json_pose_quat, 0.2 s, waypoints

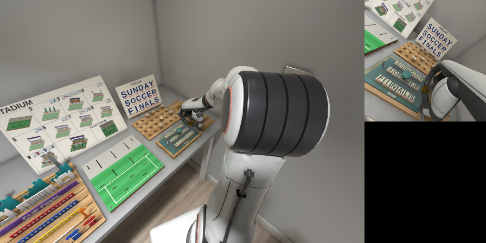R 538 -139 41, -1 0 -100, 92 40 -1, 9, tips 20 45 155, 29 87 156, 9 63 99, -14 58 89, -30 58 79. Camera 17 124 637, 66 -27 -70, -38 -92 0
{"arm": {"position": [0.538, -0.139, 0.041], "rotation": [0.005, -0.549, -0.836, 0.002], "gripper": 0.009, "thumb": [0.020, 0.045, 0.155], "index": [0.029, 0.087, 0.156], "middle": [0.009, 0.063, 0.099], "ring": [-0.014, 0.058, 0.089], "little": [-0.030, 0.058, 0.079]}}

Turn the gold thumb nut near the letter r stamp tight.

{"arm": {"position": [0.537, -0.138, 0.041], "rotation": [0.005, -0.549, -0.836, 0.003], "gripper": 0.000, "thumb": [0.025, 0.047, 0.154], "index": [0.025, 0.085, 0.155], "ring": [-0.014, 0.058, 0.088], "little": [-0.030, 0.058, 0.080]}}
